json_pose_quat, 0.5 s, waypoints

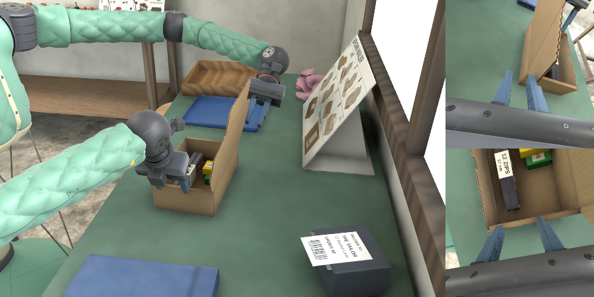R 733 -128 79, 1 45 -89, 100 -1 0, 54. L 866 163 120, -11 -83 -55, -98 2 17, 23. Base. Camera 1055 -878 650, -22 83 -51, 97 25 -1
{"right": {"position": [0.733, -0.128, 0.079], "rotation": [0.161, -0.690, -0.686, -0.165], "gripper": 0.054}, "left": {"position": [0.866, 0.163, 0.120], "rotation": [0.389, 0.645, -0.599, 0.273], "gripper": 0.023}, "base": [0.000, 0.000, 0.000]}

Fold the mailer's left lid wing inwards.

{"right": {"position": [0.732, -0.128, 0.070], "rotation": [0.158, -0.692, -0.686, -0.160]}, "left": {"position": [0.866, 0.161, 0.120], "rotation": [0.389, 0.647, -0.597, 0.273], "gripper": 0.017}}
